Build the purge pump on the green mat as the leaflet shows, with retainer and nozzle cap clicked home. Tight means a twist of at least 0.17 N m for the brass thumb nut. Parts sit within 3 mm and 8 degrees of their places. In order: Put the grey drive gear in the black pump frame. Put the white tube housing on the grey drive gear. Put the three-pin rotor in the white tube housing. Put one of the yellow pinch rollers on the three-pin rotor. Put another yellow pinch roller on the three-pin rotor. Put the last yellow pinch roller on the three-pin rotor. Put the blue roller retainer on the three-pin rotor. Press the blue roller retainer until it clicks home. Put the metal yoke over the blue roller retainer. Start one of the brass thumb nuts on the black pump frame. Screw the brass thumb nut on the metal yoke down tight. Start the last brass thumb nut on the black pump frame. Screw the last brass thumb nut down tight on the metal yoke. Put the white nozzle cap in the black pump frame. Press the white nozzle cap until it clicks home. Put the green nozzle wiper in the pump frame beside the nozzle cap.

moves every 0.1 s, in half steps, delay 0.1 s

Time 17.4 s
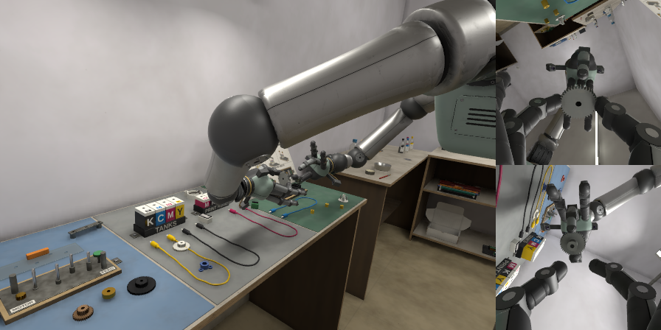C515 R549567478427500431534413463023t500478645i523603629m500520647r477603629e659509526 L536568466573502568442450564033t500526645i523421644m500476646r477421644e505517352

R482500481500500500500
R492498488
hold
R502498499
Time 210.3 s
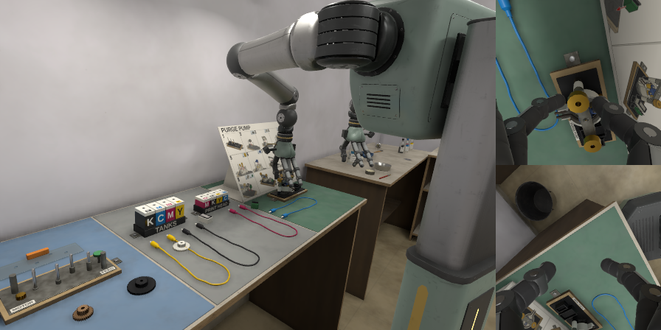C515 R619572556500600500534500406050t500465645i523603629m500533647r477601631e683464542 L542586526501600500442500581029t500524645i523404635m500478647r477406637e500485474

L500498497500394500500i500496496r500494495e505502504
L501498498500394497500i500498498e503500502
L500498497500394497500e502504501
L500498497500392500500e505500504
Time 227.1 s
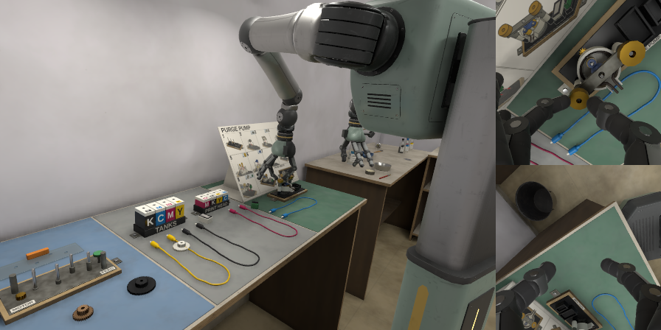C515 R619571556500600500534500406050t500465645i523603629m500533647r477601631e682464542 L543585527500600500600500500017t500518644i523414641m500484645r477414641e508466479

Li500498499r500499499
Lt500495499m500504499
Lm500504499
L500498497500500500500
hold
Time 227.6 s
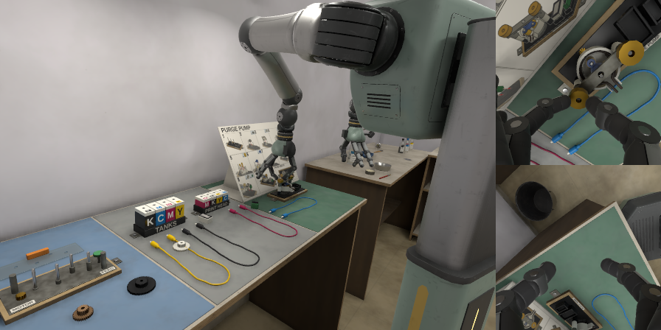C515 R619571556500600500534500406050t500465645i523603629m500533647r477601631e682464542 L543585526500600500600500499015t500517644i523411640m500484645r477412640e508465479

Lm500505499
Li500500499m500505499
Lt500496499m500506498
L498504496500496500500t500497499i500498499m500504499r500499499
L498506496500490500500t500502500i500492495m500499500r500493495
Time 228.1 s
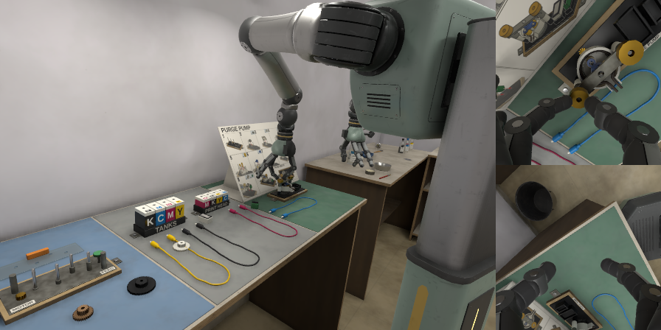C515 R619571556500600500534500406050t500465645i523603629m500533647r477601631e682464542 L543584526500600500600500499012t500516644i523412640m500486645r477412640e508465479

L498508496501462498500t500507501i500488491m500493502r500488491
L498508496501424498500t500508501i500489491m500491502r500489492
L498508496500400500500t500509501m500490502r500492494
L498504496500394500500t500507501m500492502
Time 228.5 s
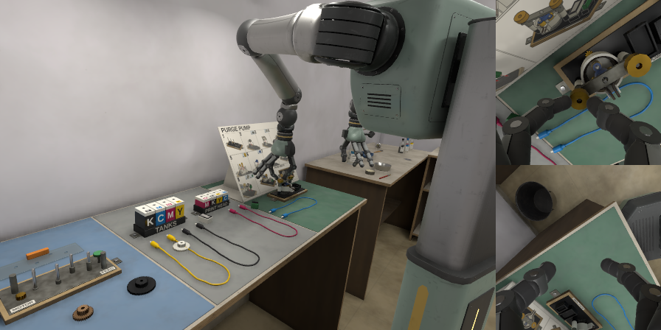C515 R619571556500600500534500406050t500465645i523603629m500533647r477601631e682464542 L542585527500600501596499528020t500520644i523401632m500483646r477402633e506468478

L500500497501394498500t500505501m500497501r500498498
L501498496501392498500t500501500m500501500
L501498496500394497500t500499500m500502500
L500498497500396497500e495524496
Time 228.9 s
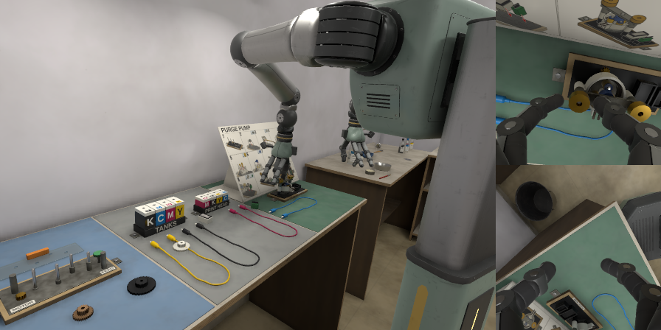C515 R619571556500600500534500406050t500465645i523603629m500533647r477601631e683464542 L542586526500600501546499589032t500526645i523398629m500476647r477398629e502477476

L501500498500394500500
L501498498500394500500t500499500
L500498497501394498500
L498498496501394498500
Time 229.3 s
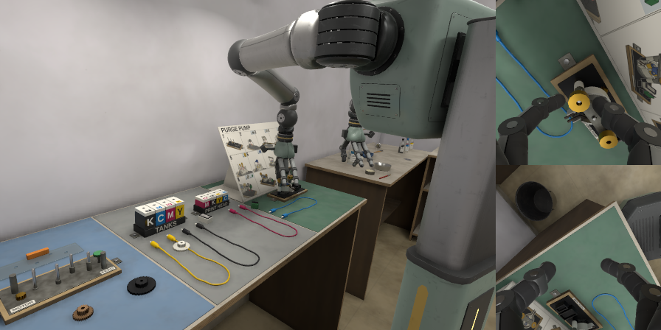C515 R619572556500600500534500406050t500465645i523603629m500533647r477601631e683464542 L542586527500600500459500591029t500525645i523398629m500478647r477398629e500484474

L498500496498394499500e503512500
L500500497498394499500e504502501
L501498498500394500500e506494505
L501498498500394500500
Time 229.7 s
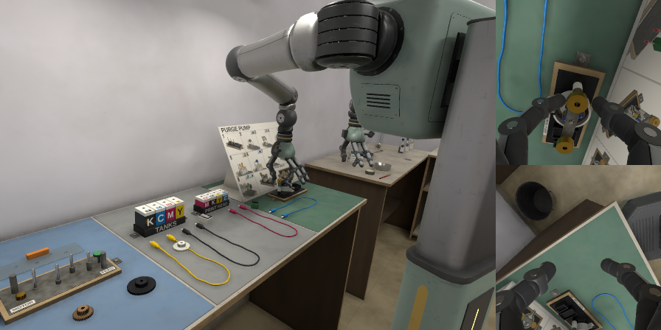C515 R619571556500600500534500406050t500465645i523603629m500533647r477601631e683464542 L542586526500600500406500534029t500524645i523398629m500478647r477398629e500486474

L500498497501422498500
L498498496501466498500
L498498496500492500500
L500498497
